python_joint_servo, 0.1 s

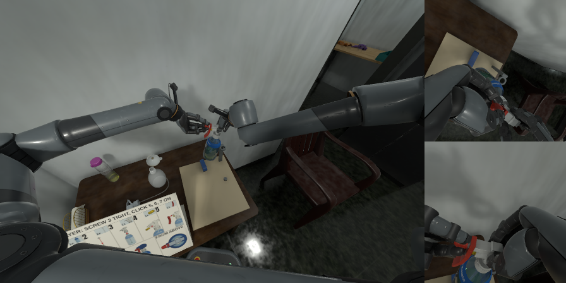R joints 102 51 -113 115 42 -44 132, 589 24 371, 5 39 -92, 99 -16 -2, 11, tips 14 35 122, 25 61 125, 6 64 126, -13 54 121. L joints 51 70 -53 117 89 -52 145, 582 80 392, 17 -94 -29, -18 -32 93, 5, tips 18 -39 122, 25 -63 125, 6 -59 124, -14 -43 56. Torso joints 822. Base. Head 6 49. Camera 128 8 804, 66 7 -75, 10 -100 0
right.servo_j([1.787, 0.892, -1.976, 2.014, 0.730, -0.767, 2.303])
right.gripper.move(0.011)
right.move_thumb(0.014, 0.035, 0.122)
right.move_index(0.025, 0.061, 0.125)
right.move_middle(0.006, 0.064, 0.126)
right.move_ring(-0.013, 0.054, 0.121)
left.servo_j([0.887, 1.214, -0.928, 2.042, 1.552, -0.916, 2.528])
left.gripper.move(0.005)
left.move_thumb(0.018, -0.039, 0.122)
left.move_index(0.025, -0.063, 0.125)
left.move_middle(0.006, -0.059, 0.124)
left.move_ring(-0.014, -0.043, 0.056)
torso.move(0.822)
base.move(0.000, 0.000, 0.000)
head.move(0.100, 0.849)

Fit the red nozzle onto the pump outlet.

right.servo_j([1.786, 0.897, -1.978, 2.015, 0.729, -0.765, 2.302])
right.gripper.move(0.000)
right.move_thumb(0.020, 0.063, 0.110)
right.move_index(0.024, 0.042, 0.117)
right.move_middle(0.006, 0.053, 0.122)
right.move_ring(-0.013, 0.052, 0.120)
left.servo_j([0.886, 1.218, -0.927, 2.043, 1.553, -0.917, 2.527])
left.gripper.move(0.000)
left.move_thumb(0.018, -0.041, 0.122)
left.move_index(0.025, -0.062, 0.125)
left.move_middle(0.006, -0.058, 0.124)
head.move(0.101, 0.848)
